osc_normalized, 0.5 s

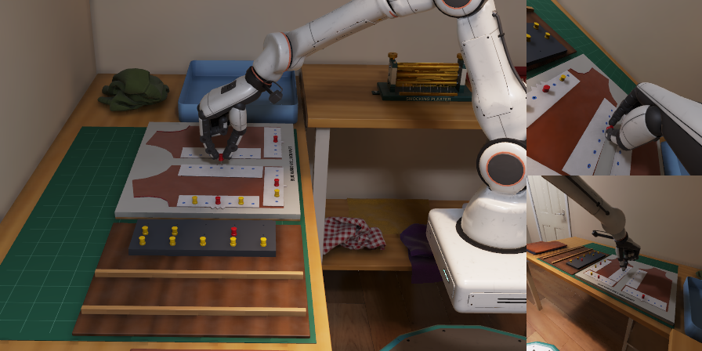R 663 -238 63, 4 -12 -99, 100 0 4, 0, tips 21 52 177, 24 81 178, 10 64 88, -15 61 79, -31 60 72. Base. Camera 562 1293 785, 0 -89 -46, -100 0 1

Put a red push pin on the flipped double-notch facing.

[-0.002, 0.002, -0.034, 0.000, 0.000, 0.000, 1.00, 0.000, 0.000, 0.000, 0.000, 0.000, 0.000, 0.000, 0.000, 0.000, 0.000, 0.000, 0.000, 0.000, 0.000, 0.000, 0.000, 0.000, 0.000]
